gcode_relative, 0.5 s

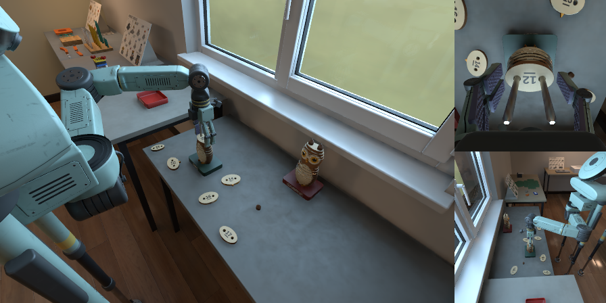R 649 117 148, 0 0 -100, 17 99 0, 79. Base. Camera 186 -438 697, 55 51 -66, 68 -73 1

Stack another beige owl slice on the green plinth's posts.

G91 G1 X-1.3 Y0.7 Z69.8 A0.0 B0.0 C0.0 S90.4
